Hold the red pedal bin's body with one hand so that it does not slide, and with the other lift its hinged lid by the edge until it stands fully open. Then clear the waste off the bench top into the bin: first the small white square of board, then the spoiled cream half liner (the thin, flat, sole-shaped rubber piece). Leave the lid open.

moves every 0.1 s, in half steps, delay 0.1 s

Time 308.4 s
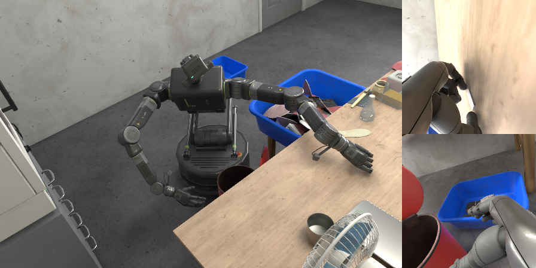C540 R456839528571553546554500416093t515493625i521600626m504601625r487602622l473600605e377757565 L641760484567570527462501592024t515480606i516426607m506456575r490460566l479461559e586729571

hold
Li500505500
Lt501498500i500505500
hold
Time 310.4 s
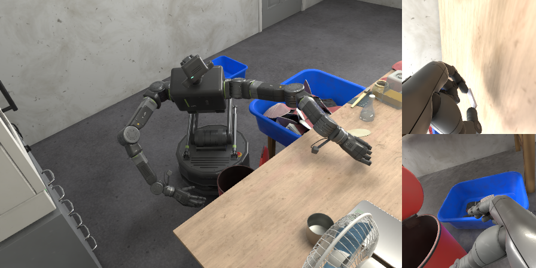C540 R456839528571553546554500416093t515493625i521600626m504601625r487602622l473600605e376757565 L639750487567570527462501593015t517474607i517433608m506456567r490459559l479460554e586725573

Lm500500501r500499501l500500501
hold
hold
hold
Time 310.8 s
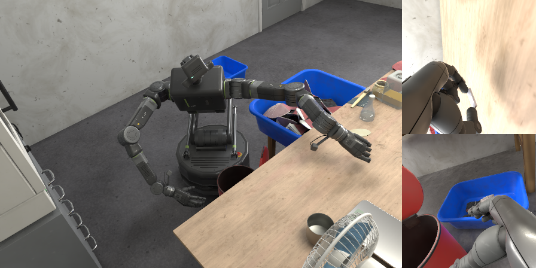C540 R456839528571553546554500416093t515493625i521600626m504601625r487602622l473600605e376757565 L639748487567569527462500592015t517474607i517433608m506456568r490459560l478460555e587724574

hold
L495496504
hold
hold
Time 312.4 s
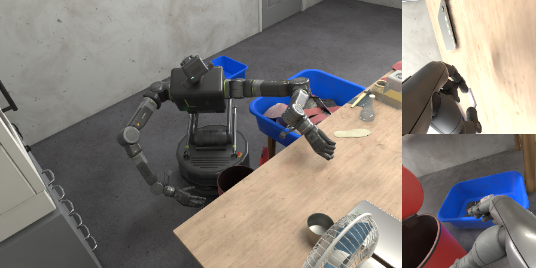C540 R456839528571553546554500416093t515493625i521600626m504601625r487602622l473600605e376757565 L606744493580559507501486599015t517474606i517432608m506456567r490459560l479460554e595725586

L385490527519538497500m500499498r500499498
L386494528519540497500
L386496528519540497500
L385502532520540496500
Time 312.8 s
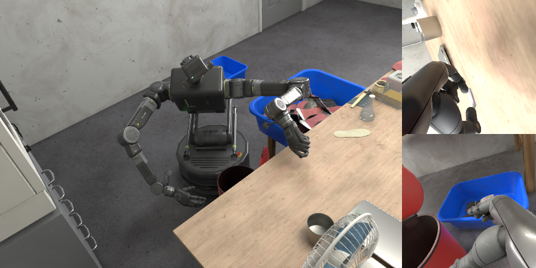C540 R456839528571553546554500416093t515493625i521600626m504601625r487602622l473600605e376757565 L584743498582557493526474593015t516474606i517432608m506455565r490458558l478459553e595725586

L384506535520538496500
L386514540520538496500
L387520544520538496500e484486479
L392530547520538496500e484486479
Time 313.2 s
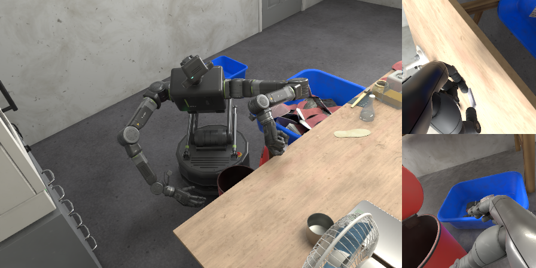C540 R456839528571553546554500416093t515493625i521600626m504601625r487602622l473600605e376757565 L562745504580556479548462579015t516474606i517432608m506455565r490458558l478459553e593723583

L396540549522538494500e480488475
L406552551524536494500e479496470
L412568551526534493500e474500464
L422578550527530492500e473504463
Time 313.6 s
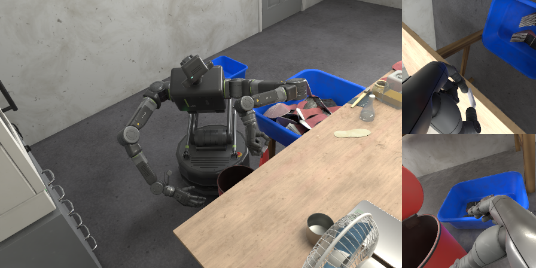C540 R456839528571553546554500416093t515493625i521600626m504601625r487602622l473600605e376757565 L542755513576557467564449558015t516474606i517432608m506455565r490458558l478459553e589721579

L433588551529528490500t501497499i501505498e473508460
L442596549532528491500e473516460
L449600548532526491500e467520457
L453602547533526489500e466522455
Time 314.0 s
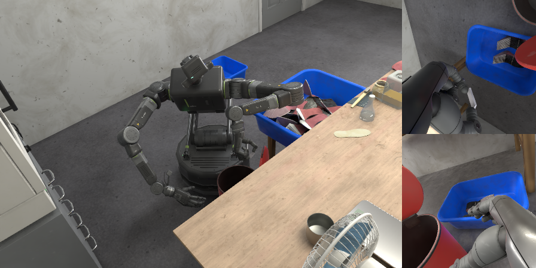C540 R456839528571553546554500416093t515493625i521600626m504601625r487602622l473600605e376757565 L528775524572559464569434530015t517474606i518432608m506455565r490458558l478459553e583723569

L457602545533526489500t499498499i500504498m500501501r500500501
L460600543533526489500m500501502l501501501
L462602544532526491500r500501502
L462602544532526491500t500498499i501504499l501501502
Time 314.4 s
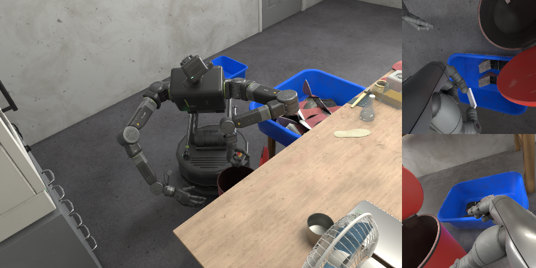C540 R456839528571553546554500416093t515493625i521600626m504601625r487602622l473600605e376757565 L521794531571561465566425504015t516474606i517433608m506456566r490458559l479459553e577727563

L462598544532526491500e448542456
L463596543532526491500e442544458
L463596543532526491500e439550461
L463596543532528491500
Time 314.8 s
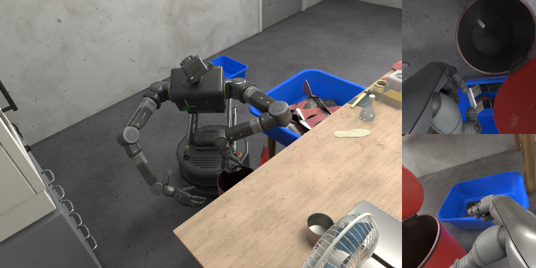C540 R456839528571553546554500416093t515493625i521600626m504601625r487602622l473600605e376757565 L513814540569564466559423476015t516474606i517433608m506456567r490459560l479460555e566736554

L463596543530528492500
L463596543530528492500t500497499
L463594543530528492500i500505498r499500499l500500499
L463592543530528492500t500496499m500500499r499499498l500499498e427568487
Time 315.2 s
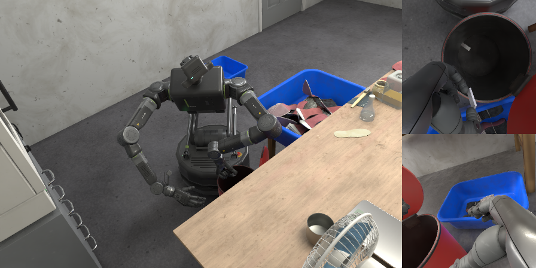C540 R456839528571553546554500416093t515493625i521600626m504601625r487602622l473600605e376757565 L506834548567566467547427450015t516474606i517433608m506456567r490459560l479460555e554748548

L466586540527526495500i501505498m500500498e432564493
L472570532523522496500t500496498e445552498
L481548524516516497500r500500499
L489524512
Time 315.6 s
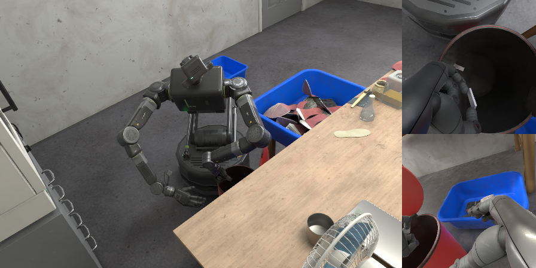C540 R456839528571553546554500416093t515493625i521600626m504601625r487602622l473600605e376757565 L500850555565569468533436431015t516474607i517433608m506456565r490458558l478459553e540761546

L497508505503502500500
Lt500498499i500504498
Lm500500501r500500501l500500501
Lm500500502r500500502l500501501
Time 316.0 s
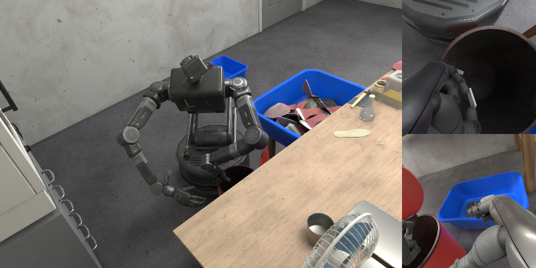C540 R455839528571553546554500416093t515493625i521600626m504601625r487602622l473600605e376757565 L499852556565569468532438428015t516474607i517433608m506456565r490458558l478459553e538763546

Ll500501502
Lm500500502
L503498500
hold
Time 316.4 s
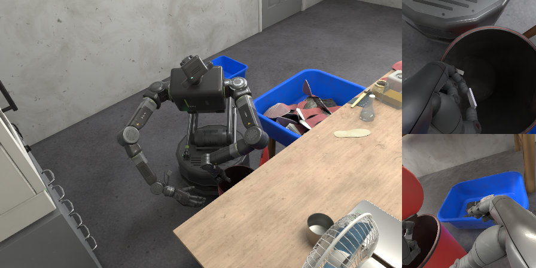C540 R455839528571553546554500416093t515493625i521600626m504601625r487602622l473600605e376757565 L499852556565569468532438428015t516474607i517433608m506456567r490458560l478460554e538763546

hold
L500498500
hold
hold
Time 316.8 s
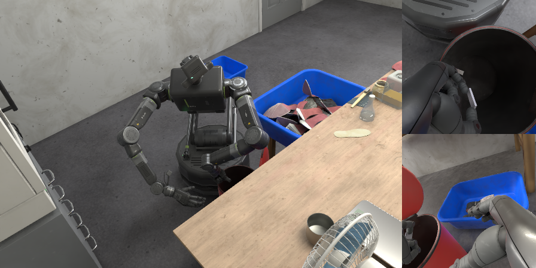C540 R455839528571553546554500416093t515493625i521600626m504601625r487602622l473600605e376757565 L499852556565569468532438428015t516474607i517433608m506456568r490458560l478460555e538763546

Lt500499499i500502499
Lt500499500i500501500
Lt500501500i500499500
Lt500502500i500498500
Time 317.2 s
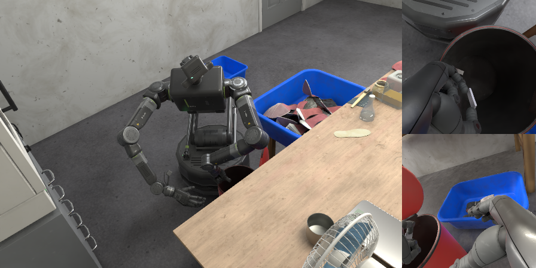C540 R455839528571553546554500416093t515493625i521600626m504601625r487602622l473600605e376757565 L499852556565569468532438428015t516474607i517433608m506456568r490458560l478460555e538763546

Lt500503500i500497500
Lt499507500i499493499m500500503r500500502l500500502
Lt499512504i498488503m500500504r500502503l501501503
Lt498512507i498487507m500500505r500502504
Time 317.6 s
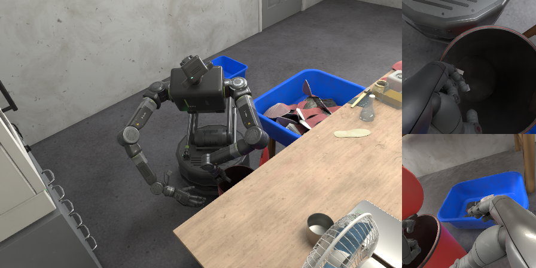C540 R455839528571553546554500416093t515493625i521600626m504601625r487602622l473600605e376757565 L499852556565569468532438428022t516479607i517427608m506456569r490458561l478460556e538763546

Lt499508506l501501503
Lm500500502r500500502
Li500500501m500500501r500500502
Lt500501501m500500501
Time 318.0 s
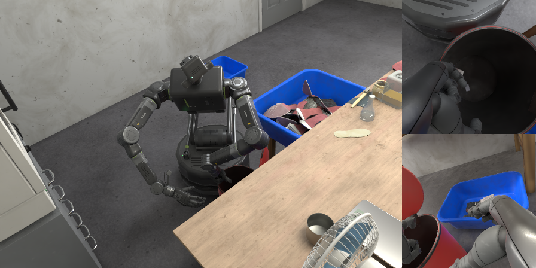C540 R455839528571553546554500416093t515493625i521600626m504601625r487602622l473600605e376757565 L499852556565569468532438428038t515489613i515416615m506456573r490460565l479461559e538763546

L501496502
hold
L502484499498496501500
L505468493497488505500
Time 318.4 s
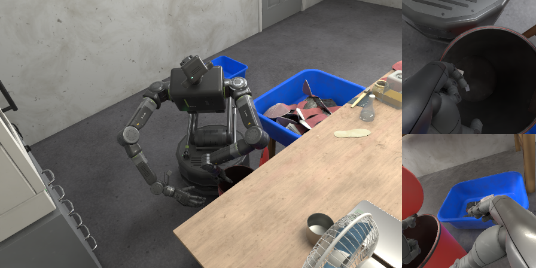C540 R455839528571553546554500416093t515493625i521600626m504601625r487602622l473600605e376757565 L499852556565569468532438429039t515490614i515417615m506456574r490460566l479461559e538763546

L511444488495476510500
L520422483495468512500
L524406476495462515500e579440513
L530400474495462515500e582436521
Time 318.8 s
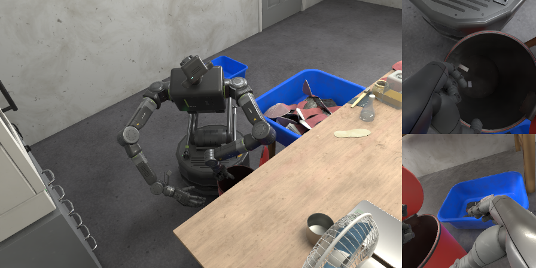C540 R455839528571553546554500416093t515493625i521600626m504601625r487602622l473600605e376757565 L502840554564573477548438437039t515490614i515417615m506456574r490460566l479461559e547757547

L532398472495462515500e585440529
L536396471493462517500e584446538
L540396470493462517500e584450546
L544394472495462515500e580454552
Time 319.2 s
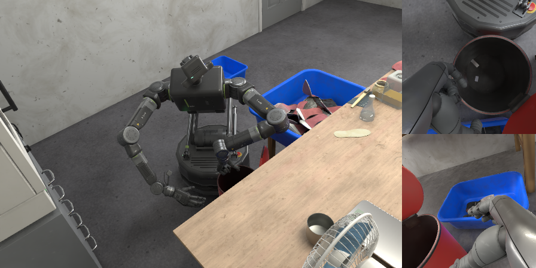C540 R456839528571553546554500416093t515493625i521600626m504601625r487602622l473600605e376757565 L508821548559580490569443455039t515490614i515417615m506456574r490460566l479461559e564745552

L546398473496462517500e574460557
L550400472496462517500e570466561
L556402472493462517500e564472566
L561402476493462517500e563480572
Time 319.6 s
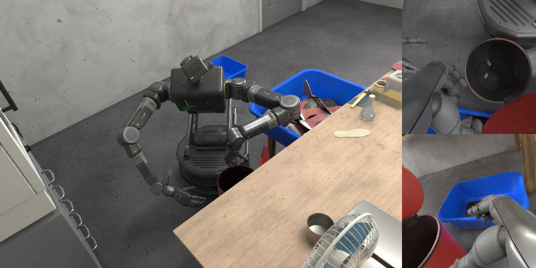C540 R456839528571553546554500416093t515493625i521600626m504601625r487602622l473600605e376757565 L517801543550587502584452477039t515490614i515417615m506456574r490460566l479461559e580736564

L567406479493464517500e556484573
L572412479493464517500
L579414478493464517500
L586420480493462517500
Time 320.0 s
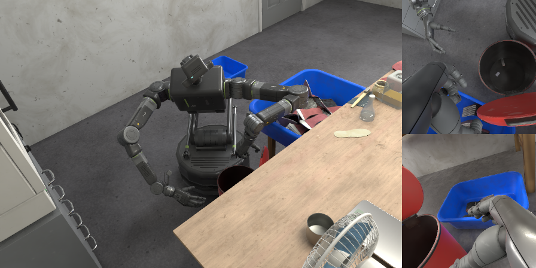C540 R456839528571553546554500416093t515493625i521600626m504601625r487602622l473600605e376757565 L531783538538592508592462503039t515490614i515417615m506456574r490460566l479461559e592733580

L592420480493462514500
L595420480493462514500
L595422478494462511500
L595424478494462511500
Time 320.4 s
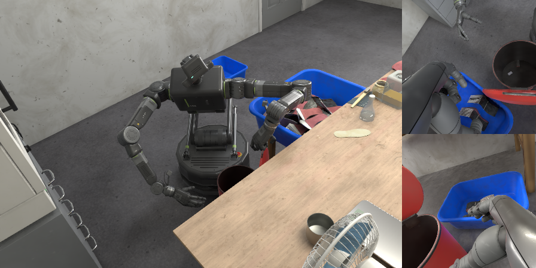C540 R456839528571553546554500416093t515493625i521600626m504601625r487602622l473600605e376757565 L548768534524596512592473528039t515490614i515417615m506456574r490460566l479461559e600734594

L596426476494460508500
L599430479494460508500
L602436479495460507500
L605444482495460507500
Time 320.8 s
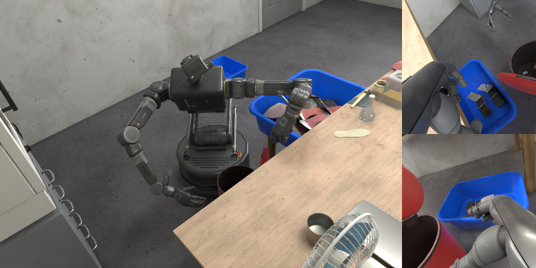C540 R456839528571553546554500416093t515493625i521600626m504601625r487602622l473600605e376757565 L568754530514598514582481553039t515490614i515417615m506456574r490460566l479461559e602734600

L607454486495460507500
L608466490494460505500
L614476493494458505500
L616486496495458507500
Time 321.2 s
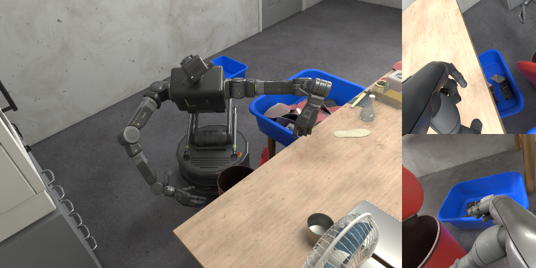C540 R456839528571553546554500416093t515493625i521600626m504601625r487602622l473600605e376757565 L589746527505599513565487574039t515490614i515417615m506456574r490460566l479461559e602734602

L618494500495458507500
L619500505495460504500
L621502508495460504500
L620502512495460504500
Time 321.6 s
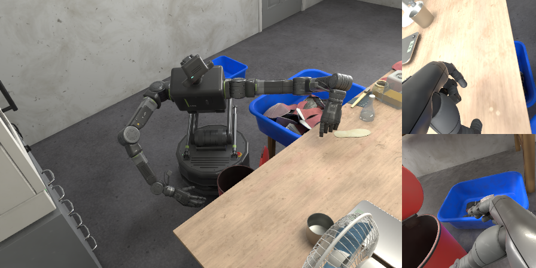C540 R456839528571553546554500416093t515493625i521600626m504601625r487602622l473600605e376757565 L612746527496599510542492590039t515490614i515417615m506456574r490460566l479461559e603735604

L621498516495458504500
L619492520495458504500
L604486521497462503500e485466471
L581484519497470500500
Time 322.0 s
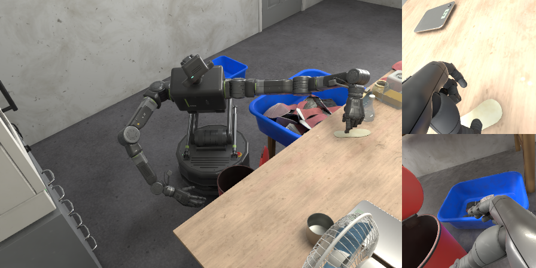C540 R456839528571553546554500416093t515493625i521600626m504601625r487602622l473600605e376757565 L636746530488599506515496599039t515490614i515417615m506456574r490460566l479461559e602733601

L550484514499482498500
L521490508500492497500
hold
L498496501
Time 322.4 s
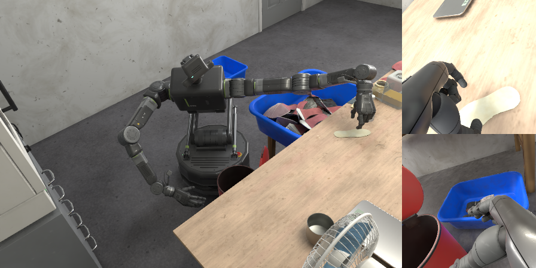C540 R456839528571553546554500416093t515493625i521600626m504601625r487602622l473600605e376757565 L645744532487599504504497600039t515490614i515417615m506456574r490460566l479461559e600727597

hold
L498498501
L491512502
L484530503
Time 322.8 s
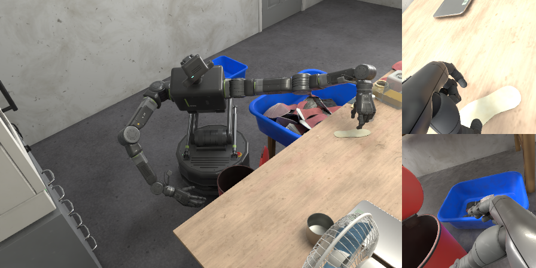C540 R456839528571553546554500416093t515493625i521600626m504601625r487602622l473600605e376757565 L645744532488599504504497600039t515490614i515417615m506456574r490460566l479461559e600727597

L481550506
L478558506
L481554506498502501500
L488542505
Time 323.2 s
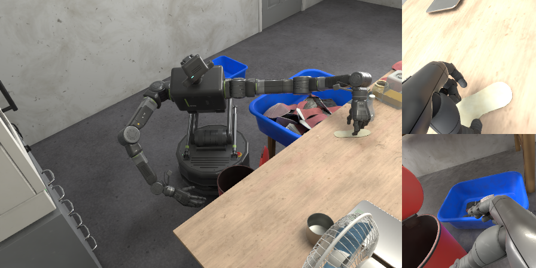C540 R456839528571553546554500416093t515493625i521600626m504601625r487602622l473600605e376757565 L642755533489599504504496600039t515490614i515417615m506456574r490460566l479461559e603735606

L494526502
L497516503
L498508501
hold
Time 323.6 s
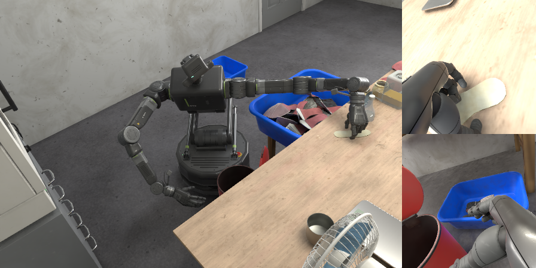C540 R456839528571553546554500416093t515493625i521600626m504601625r487602622l473600605e376757565 L641759533488599503505498600038t514490614i515417615m506456574r490460566l479461559e604738611

Lt501500500
hold
Lt501499500
L500508503t501494493i501505493
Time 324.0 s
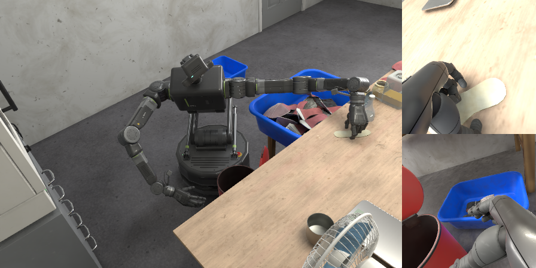C540 R456839528571553546554500416093t515493625i521600626m504601625r487602622l473600605e377757565 L641759533488599503505498600038t515490614i515417615m506456574r490460566l479461559e604738610

L498510504
L498510504i501505494
Lt501496498i501504499
Lt501495499i501505500
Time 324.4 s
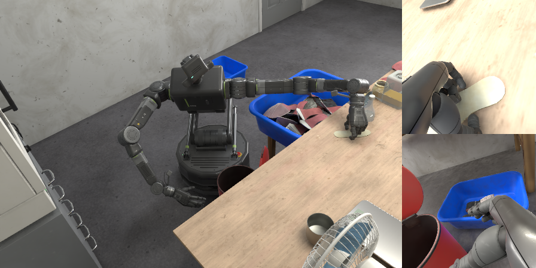C540 R456839528571553546554500416093t515493625i521600626m504601625r487602622l473600605e376757565 L641761533488599504505497600030t516484607i516422607m506456574r490460566l479461559e605738611

L498496501t501496500i500500501
Li500504499m500500499
Lt499498500m500500498r500499499l500499499
Lt499497499i500505499r500499498
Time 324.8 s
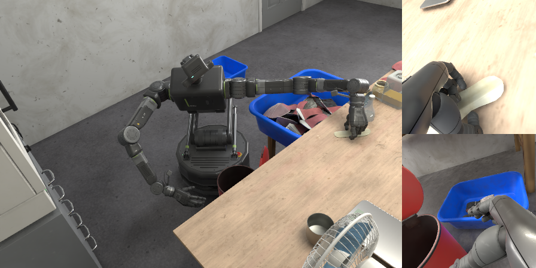C540 R456839528571553546554500416093t515493625i521600626m504601625r487602622l473600605e376757565 L641761533488599504505497600025t517481607i516424607m506456574r490460566l479461559e605738611

Lm500500498l500499498
Lt500497499i500503499
Lt501497499i500503499r500500499
Lt501496499i500503499m500500499
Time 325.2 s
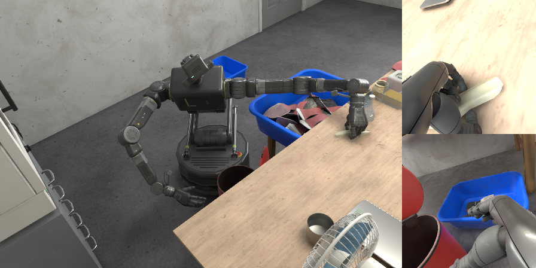C540 R456839528571553546554500416093t515493625i521600626m504601625r487602622l473600605e376757565 L641761533488599504505497600020t516478606i517429607m506456571r490459564l478460557e605738611

Lt501496499i501504499r500500499
Lt501495499i501505499m500500499r500500499l501500499
L497496503t501495499i501505499m500500499
L494496502t501495499i501505499m500500499r500500499
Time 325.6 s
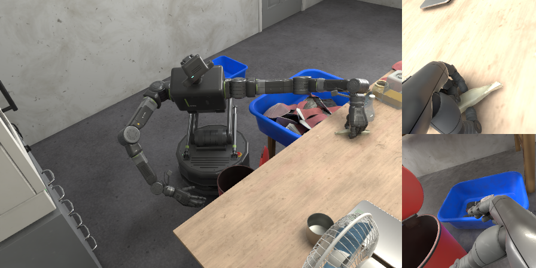C540 R456839528571553546554500416093t515493625i521600626m504601625r487602622l473600605e376757565 L641761533488599504505497600014t517473605i518433606m506456570r490459563l479460557e605738611

Lt501495499i501506499l500500499
Lt501494499i501506498r500500499
Lt501494499i501507498
Lt501493499i501507498m500500499r500499499l500500499
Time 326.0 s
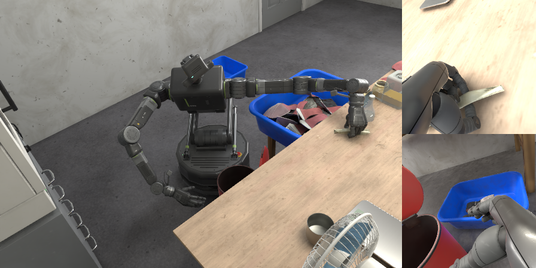C540 R456839528571553546554500416093t515493625i521600626m504601625r487602622l473600605e376757565 L640761533488599504505497600006t518468604i518437606m506456568r490459562l479460556e605738612

L498496501t501493499i501508498
Lt501493498i501508497r500499499
L498492501t500493498i501508497
L498486501t500493497i501507497r500500499
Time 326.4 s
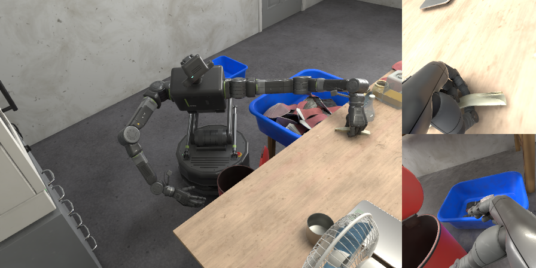C540 R456839528571553546554500416093t515493625i521600626m504601625r487602622l473600605e376757565 L641761533488599504505497600000t519460603i519444605m506456567r490458561l478460555e605738612

L498480504t500493497i501508497
L495470507t501492497i502509496l500499499
L488458508t501491496i502510495m500500499r500500499
L468438507503504500500i502510495m500499498r500499498l500499498
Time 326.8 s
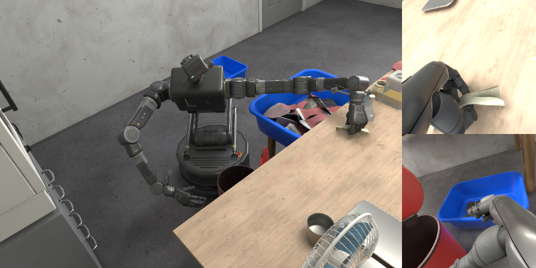C540 R456839528571553546554500416093t515493625i521600626m504601625r487602622l473600605e376757565 L640757533488599503505497600000t519459604i520446606m506456567r490459560l478460554e604738611

L446428502506510500500t500493497i500508496m500500497r500499497l500499498
L418438489513520499500t501492496i501509495m500500497
L399458479517530498500t501489494i502511493m500499498r499499498l500499498
L385474476519536497500t502487492i502513491
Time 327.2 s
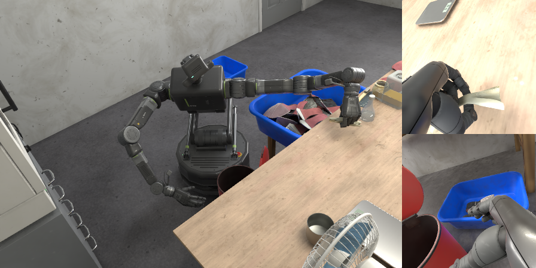C540 R456839528571553546554500416093t515493625i521600626m504601625r487602622l473600605e376757565 L629745533489599510514492599000t518459604i519446606m506456564r490458557l478458552e604735607

L382482481517538498500t502486492i503514491
L382486490516538497500t502485491i502515490
L383492497513540497500i503515490l501501501e490492477
L383498507512540495500t503484490i504516489e494494484
